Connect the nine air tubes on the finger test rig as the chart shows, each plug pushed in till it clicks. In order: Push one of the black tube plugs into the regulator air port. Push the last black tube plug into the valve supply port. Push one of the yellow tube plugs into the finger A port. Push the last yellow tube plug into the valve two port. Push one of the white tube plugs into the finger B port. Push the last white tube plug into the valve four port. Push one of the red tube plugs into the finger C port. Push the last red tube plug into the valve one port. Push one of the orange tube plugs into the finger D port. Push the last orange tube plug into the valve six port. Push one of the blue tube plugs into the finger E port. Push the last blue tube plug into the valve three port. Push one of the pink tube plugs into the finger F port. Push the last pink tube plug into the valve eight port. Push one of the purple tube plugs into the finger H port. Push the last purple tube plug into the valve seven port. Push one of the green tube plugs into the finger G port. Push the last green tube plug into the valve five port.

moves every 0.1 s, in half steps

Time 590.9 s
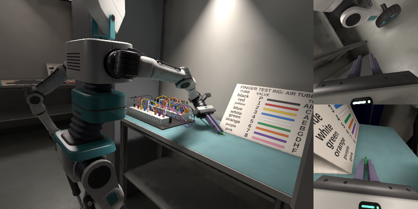C512 R594588492546557431417500445012e534517478 L380678547549585517418552477030e340553501

R493470505514500502500
R481438510527502505500
R467436512532504502500
R454456517534504500500
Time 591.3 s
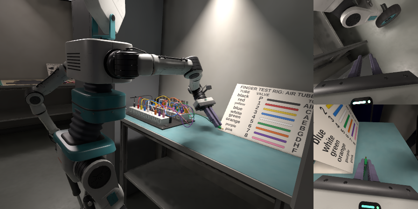C512 R590579494545568442417508446012e543502467 L380678546549585517418552477030e340553501

R452472520536502500500
R456480519538500502500
R458484519537500504500
R460484521537500506500
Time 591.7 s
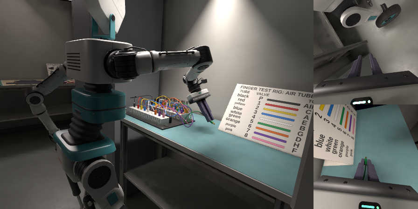C512 R580574499544582463417523450012e549493453 L380678546549585517418552477030e340553501

R458484523537498506500
R454482521537500504500
R448476522536502502500
R440472525536504500500
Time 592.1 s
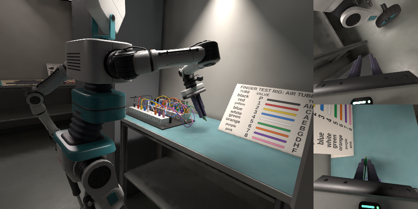C512 R570570503542590488416534458012e552490440 L380678546549585517418552477030e340553501

R429466528534508494500
R417460530529514491500e495480509
R413454530524516485500e487470542
R411452528520518480500
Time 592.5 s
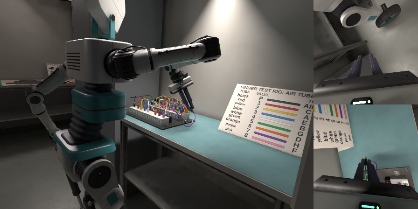C512 R555562509548588504416547473012e551485440 L380678547549585517418552477030e340553501

R410452526518518480500
R410452526520518484500
R412454526527518489500e460460571
R416458526532516494500e454446558
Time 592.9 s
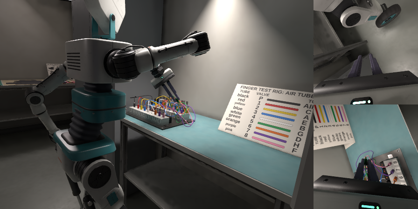C512 R532550516562578512422562496012e543478457 L380678547549585517418552477030e340553501

R422466523532514502500e464462540
R432472522533512508500e479482525
R442482521534512512500
R448492520532512516500
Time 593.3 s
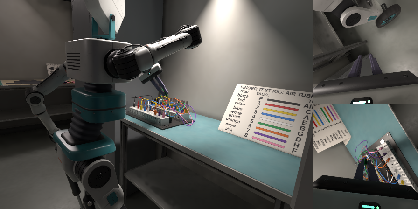C512 R516544520560576526420557519012e537472464 L380678547549585517418552477030e340553501

R452506520529512521500
R456516519525514523500
R458520519523516526500
R458520519521516526500
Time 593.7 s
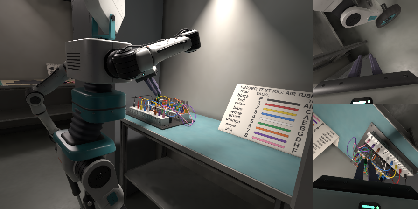C512 R506546525550579535415537539012e538477467 L380678547549585517418552477030e340553501

R458522519521516526500
R460522519521518526500
R462528516521518526500
R464536516519518524500
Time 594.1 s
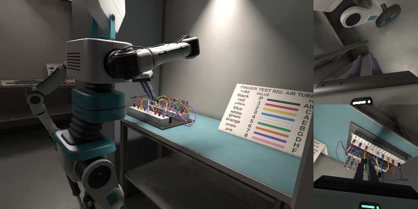C512 R498550528541582541416516553012e538484470 L380678546549585517418552477030e340553501

R474556515514514519500e502540516
R489572513509508511500e503542512
R508564515505502506500e508542501
R520546518e511544493
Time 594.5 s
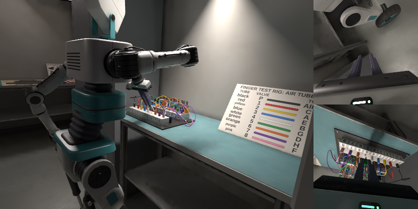C512 R495565532535582545421500561012e539493473 L380678547549585517418552477030e340553501

R516526512e511530491
R507508505
hold
R500498500
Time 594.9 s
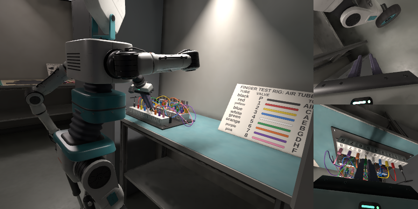C512 R497568534534582545420500560012e540497472 L380678547549585517418552477030e340553501

hold
hold
R502502502502500504500
R504504504505500506500
R504508502
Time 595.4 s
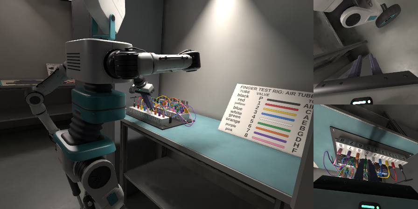C512 R497568534533582546420498560012e541497470 L380678547549585517418552477030e340553501

R502510502
R500508502
R500506502
R502504504
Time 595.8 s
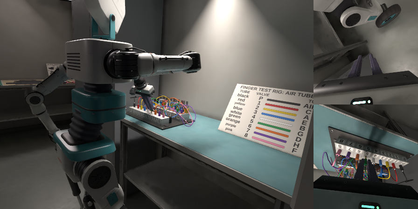C512 R497570534532582547420497560012e541499470 L380678547549585517418552477030e340553501

R502504504
R502506502
R500506500
R500506500
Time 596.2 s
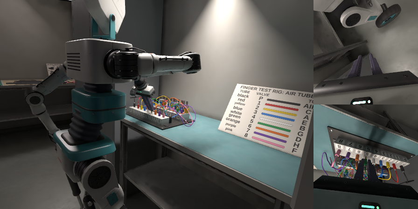C512 R498571535533582547420497560012e541499470 L380678547549585517418552477030e340553501

R500508500
hold
hold
R500512500
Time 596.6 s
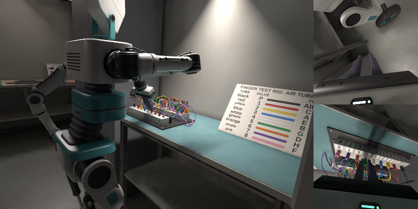C512 R498572535533582547420497560012e541500470 L380678546549585517418552477030e340553501

R500520500
R500524500
R500526500498500502500
R500530500
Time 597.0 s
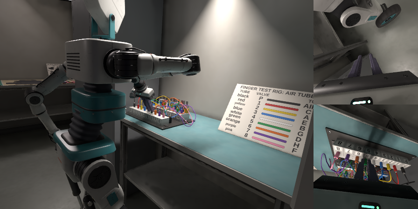C512 R498574535533581548420497561013e541502471 L380678546549585517418552477030e340553501

R498526500
R498528500
hold
hold
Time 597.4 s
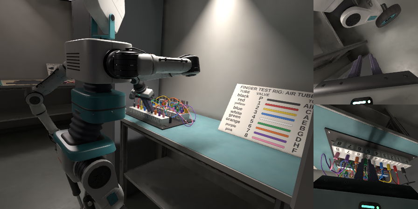C512 R498574535534580549421497561012e541502471 L380678546549585518418552477030e340553501

R498518498
R498508498
R498502498
R498496500
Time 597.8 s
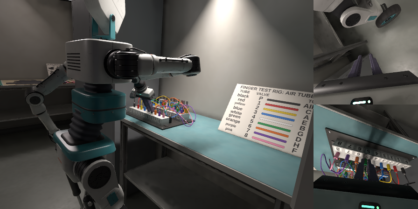C512 R498574535533582547420497561012e541502470 L380678547549585517418552477030e340553501

hold
hold
R498496500500500500510
hold
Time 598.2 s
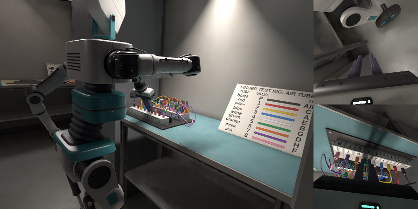C512 R498574535533582546421497561012e541502470 L380678547549585517418552477030e340553501

hold
hold
hold
hold
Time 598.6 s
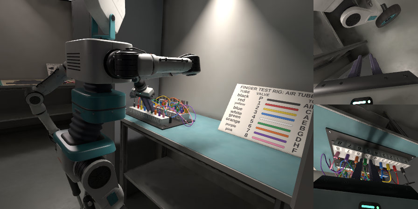C512 R498574535532582547420497561022e541502470 L380678547549585517418552477030e340553501

R500496496e500492500
R494476487e500480498
R487452477e503470494
R483432476e501460494
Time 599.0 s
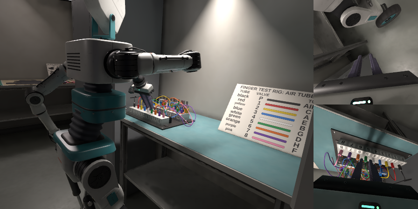C512 R496566531532582547420497560022e541498470 L380678547549585517418552477030e340553501

R486418480e497450494
R490408483e499444488
R493404489500500500528e496444484
R495400494
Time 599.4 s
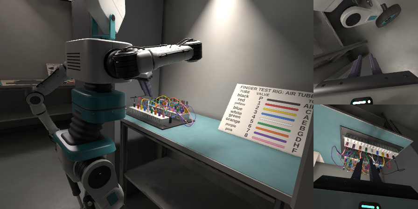C512 R494548528532582547420497560022e541486467 L380678547549585517418552477030e340553501

R498406498
R498444500
R500484500
hold
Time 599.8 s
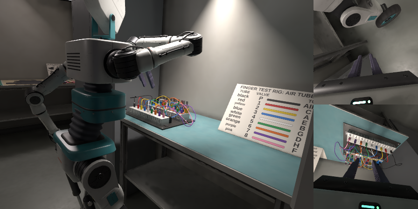C512 R493535528532582547420497560050e540479465 L380678547549585517418552477030e340553501

hold
hold
R500500500
hold
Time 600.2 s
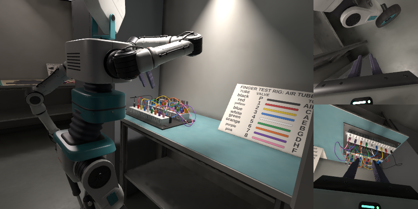C512 R493535528532582547420497560050e540479465 L380678547549585517418552477030e340553501

hold
hold
hold
hold
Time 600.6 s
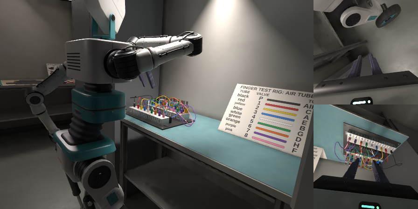C512 R493535528532582547420497560050e540479465 L380678547549585517418552477030e340553501

done
